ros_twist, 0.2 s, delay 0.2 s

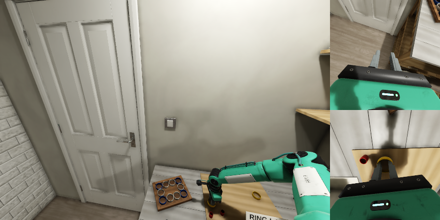R 462 -507 805, -1 0 -100, 91 -42 -1, 20. L 435 189 863, 63 -27 -73, -40 -91 -1, 30. Base. Camera 140 -40 1605, 85 -38 -35, -41 -91 0

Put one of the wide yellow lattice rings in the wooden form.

right_twist: {linear: {x: 0.151, y: 0.173, z: 0.020}, angular: {x: 0.00, y: 0.00, z: 0.00}}
right_gripper: {position: 0.025}
left_twist: {linear: {x: 0.000, y: 0.000, z: 0.000}, angular: {x: 0.00, y: 0.00, z: 0.00}}
left_gripper: {position: 0.030}
cmd_vel: {linear: {x: 0.000, y: 0.000}, angular: {z: 0.00}}
